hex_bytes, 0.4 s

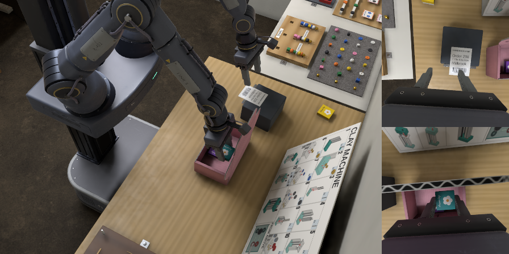R 106 1018 607, 21 97 -11, -46 0 -89, 45. L 213 1000 896, 23 96 -16, -55 -1 -83, 64. Base. Camera 1896, 0 83 56, 100 0 0

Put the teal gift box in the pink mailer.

8008008008008008009E9A094F58AD7D58908A16B8800800800
